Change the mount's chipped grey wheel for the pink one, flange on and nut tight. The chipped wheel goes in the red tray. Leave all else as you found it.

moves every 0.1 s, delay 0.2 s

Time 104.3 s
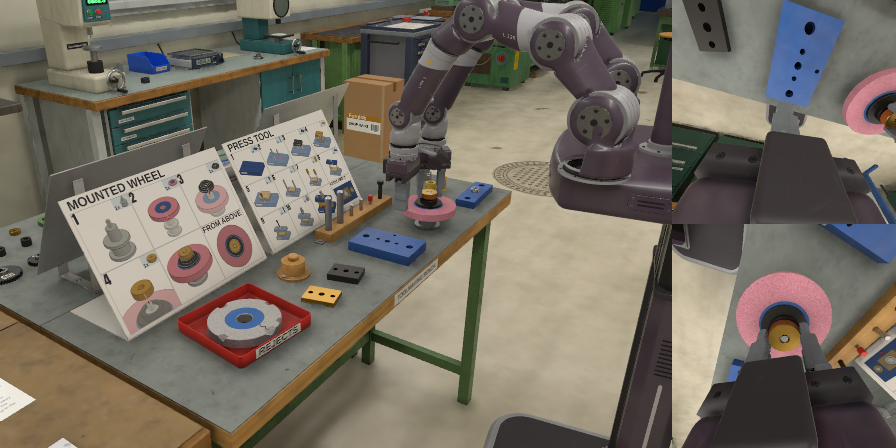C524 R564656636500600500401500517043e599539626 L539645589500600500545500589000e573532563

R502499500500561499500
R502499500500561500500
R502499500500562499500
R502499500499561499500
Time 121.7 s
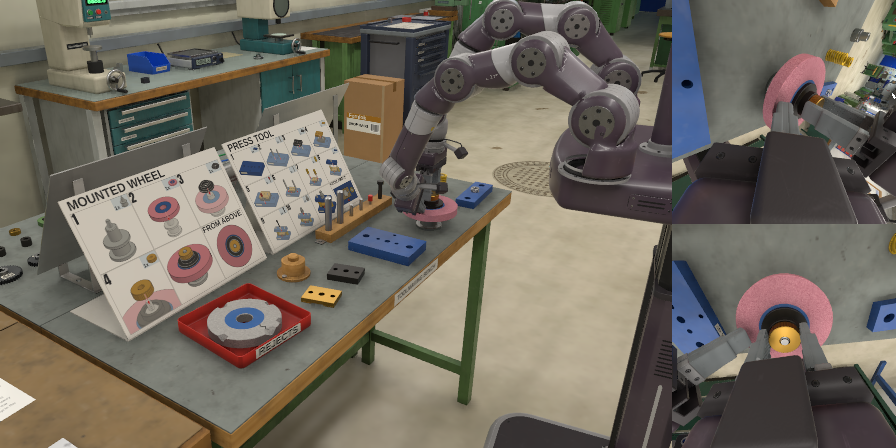C524 R564657636501600500553500585044e598539626 L555659623534567566531426559000e565562564

hold
R499499499500502501500
hold
hold
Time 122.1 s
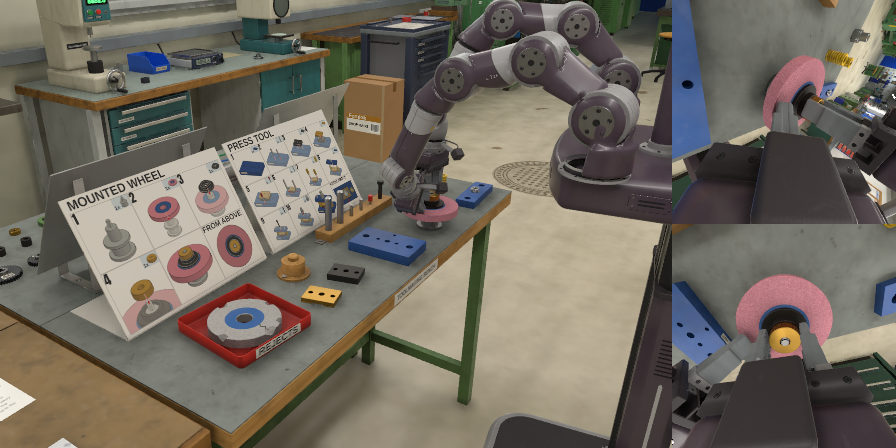C524 R564657636501600500566499576043e598539626 L555659623534567566531426559000e565562564

R499499499500501501515
hold
hold
hold
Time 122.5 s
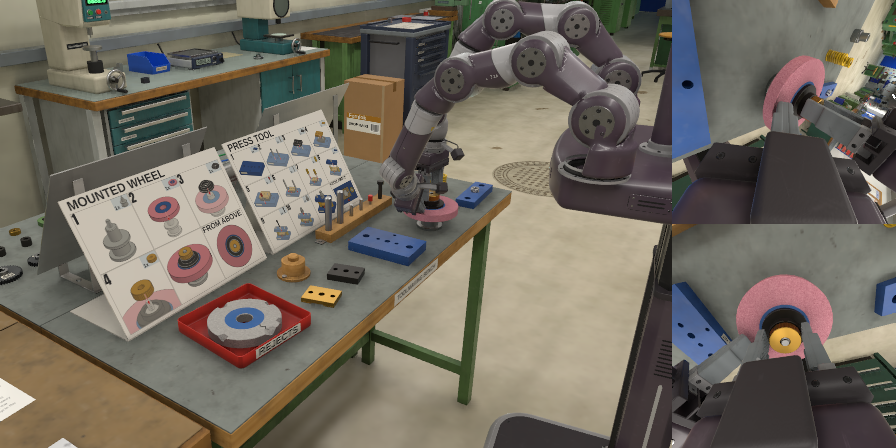C524 R564657636501600500566499575058e598539626 L555659623534567566531426559000e565562564

L503502498
L503499497
R501497499 L502493495
R501490499 L498483492499500500500
R502482499 L495476488498500501500
